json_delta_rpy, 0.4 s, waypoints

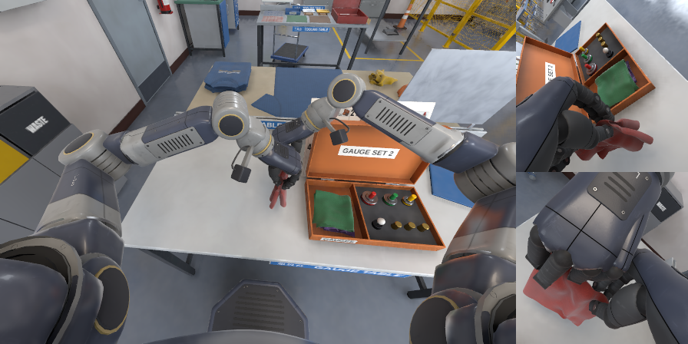R 467 -36 203, 0 0 -100, -7 100 0, 0, tips 16 34 124, 25 50 125, 4 50 125, -10 43 56, -22 42 51. L 389 -34 203, 8 0 -100, -1 100 0, 0, tips 15 -39 125, 25 -53 125, 8 -53 126, -10 -43 56, -22 -42 51. Base. Head 5 52. Camera 109 6 606, 61 5 -79, 9 -100 0

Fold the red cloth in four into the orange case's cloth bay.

{"right": {"position": {"x": -2.6, "y": -13.0, "z": 0.4}, "thumb": {"thumb_x": 1.4, "thumb_y": 23.0, "thumb_z": -8.8}, "index": {"index_x": -4.2, "index_y": -10.6, "index_z": -4.7}, "middle": {"middle_x": 1.5, "middle_y": -9.4, "middle_z": -5.9}, "ring": {"ring_x": -0.2, "ring_y": 0.4, "ring_z": -0.3}, "little": {"little_x": 0.4, "little_y": -0.1, "little_z": 0.0}}, "left": {"position": {"x": -2.7, "y": -12.0, "z": 0.5}, "thumb": {"thumb_x": 2.5, "thumb_y": -27.3, "thumb_z": -11.5}, "index": {"index_x": -3.3, "index_y": 10.8, "index_z": -4.4}, "middle": {"middle_x": -3.0, "middle_y": 12.9, "middle_z": -6.6}, "ring": {"ring_x": -0.4, "ring_y": 0.4, "ring_z": 0.1}, "little": {"little_x": 0.5, "little_y": 0.2, "little_z": 0.2}}, "base": {"forward": -0.1, "left": 0.1, "turn_left": 0.0}}
